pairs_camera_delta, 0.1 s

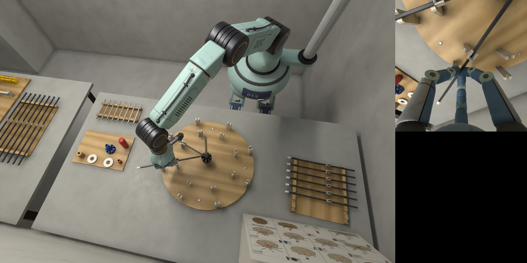R -124 126 879, 5 48 88, 19 86 -48, 1, tips 0 -11 146, 5 4 146, -6 4 146. Base. Camera 929, -5 -47 -88

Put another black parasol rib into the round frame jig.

position x=+1 y=+3 z=+7 rotation rx=+0.1 ry=-0.1 rz=+0.1 grip=+7 thumb thumb_x=+0 thumb_y=+17 thumb_z=-9 index index_x=-19 index_y=-12 index_z=-14 middle middle_x=+18 middle_y=-12 middle_z=-13 | base forward=+0 left=+0 turn_left=+0.0
